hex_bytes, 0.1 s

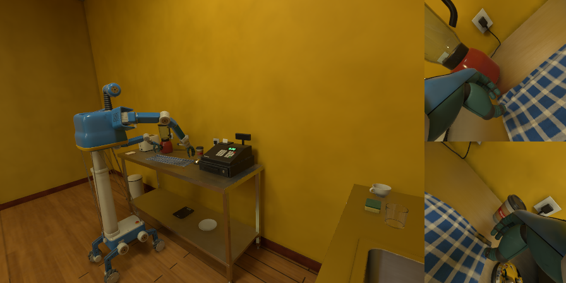R -261 601 2030, 0 100 0, 53 0 85, 32, tips 15 23 124, 21 70 125, 4 70 125. L -700 603 2303, 1 100 1, -58 2 -81, 26, tips 15 -26 124, 21 -67 125, 4 -67 125. Base. Camera 656, -1 22 98, 100 6 0

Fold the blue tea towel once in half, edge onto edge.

80080780C800800800AA98008008008008008008008008008088008037F68097D4BB0800800800800800800800800800800800800
